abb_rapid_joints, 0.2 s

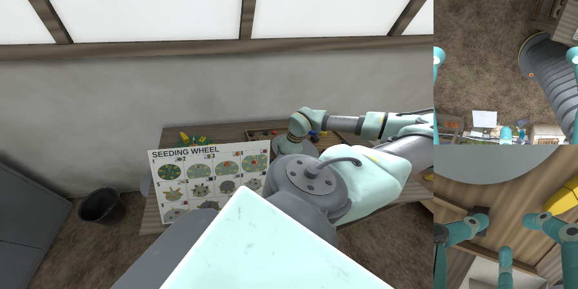R joints 84 126 -108 121 -123 81 19, 107 -579 896, 0 -1 -100, -70 72 0, 46, tips 0 -31 146, 27 15 147, -27 15 146. L joints 118 35 -94 90 -113 128 -79, 496 189 1209, 0 0 -100, 0 -100 0, 142, tips 0 82 147, 71 -41 147, -71 -41 147. Torso joints 405. Base. Head -50 46. Camera 75 -64 1441, 45 -53 -72, -77 -64 0
T_ROB_R: MoveAbsJ [84.2,125.7,-108.3,120.9,-123.0,81.1,19.1], vmax, fine, tool0;
T_ROB_R: g_MoveTo 45.9;
T_ROB_R: Set_thumb [0.0,-31.2,146.5];
T_ROB_R: Set_index [26.9,15.2,146.8];
T_ROB_R: Set_middle [-26.8,15.1,146.3];
T_ROB_L: MoveAbsJ [117.8,34.8,-93.6,89.5,-112.8,128.0,-79.2], vmax, fine, tool0;
T_ROB_L: g_MoveTo 142.1;
T_ROB_L: Set_thumb [0.0,82.0,146.6];
T_ROB_L: Set_index [71.1,-41.1,146.5];
T_ROB_L: Set_middle [-71.1,-41.0,146.5];
Set_torso [405.3];
Set_base [0.0,0.0,0.0];
Set_head [-50.0,45.9];

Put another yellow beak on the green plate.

T_ROB_R: MoveAbsJ [81.1,137.0,-110.8,119.0,-119.0,74.5,0.7], vmax, fine, tool0;
T_ROB_R: g_MoveTo 45.7;
T_ROB_R: Set_thumb [0.0,-30.5,146.4];
T_ROB_R: Set_index [26.5,15.0,146.7];
T_ROB_R: Set_middle [-26.9,15.1,146.2];
T_ROB_L: MoveAbsJ [117.8,34.7,-93.7,89.4,-112.8,128.0,-79.2], vmax, fine, tool0;
Set_base [0.1,0.1,0.0];
